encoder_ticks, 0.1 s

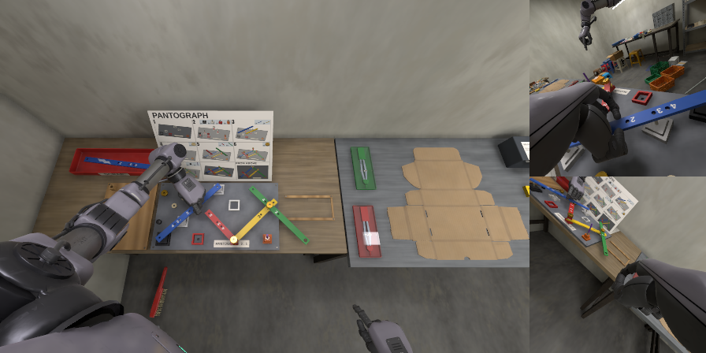R joints -38 27 131 41 -57 -34, 251 -270 166, 0 0 -100, 70 71 0, 0, tips 33 78 95, 26 110 121, 5 40 64, -11 37 59, -27 36 54. L joints 1 30 63 74 -96 -107, 250 382 34, -25 -18 -95, 1 98 -19, 7, tips 15 -30 109, 22 -59 109, 5 -45 63, -12 -43 55, -28 -40 50. Torso joints 623. Base. Head 35 68. Camera 207 33 939, 31 22 -93, 57 -82 0
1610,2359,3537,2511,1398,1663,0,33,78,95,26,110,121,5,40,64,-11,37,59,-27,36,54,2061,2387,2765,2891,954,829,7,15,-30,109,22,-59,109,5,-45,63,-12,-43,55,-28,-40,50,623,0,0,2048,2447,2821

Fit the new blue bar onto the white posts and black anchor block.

1610,2359,3537,2511,1398,1663,0,33,78,94,26,110,121,5,40,65,-11,37,59,-27,36,54,2073,2381,2740,2880,957,813,0,19,-48,102,21,-39,92,5,-45,63,-12,-42,56,-27,-40,51,623,0,0,2048,2446,2821
